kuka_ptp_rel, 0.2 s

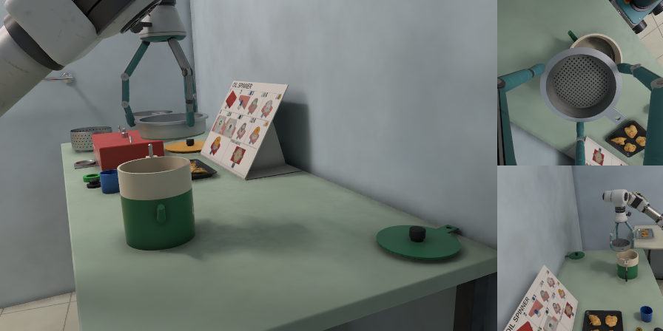R joints 150 27 -96 88 -57 103 139, 536 -32 238, 2 -1 -100, -23 97 -1, 135, tips 0 -72 199, 64 38 200, -65 38 200. Torso joints 110. Base. Camera 350 -849 342, 37 90 -24, 92 -40 -4

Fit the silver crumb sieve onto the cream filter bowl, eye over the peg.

PTP_REL {A1 -0.42, A2 1.49, A3 -0.80, A4 6.27, A5 -0.08, A6 -3.91, A7 7.91}
GRIP(121.0)
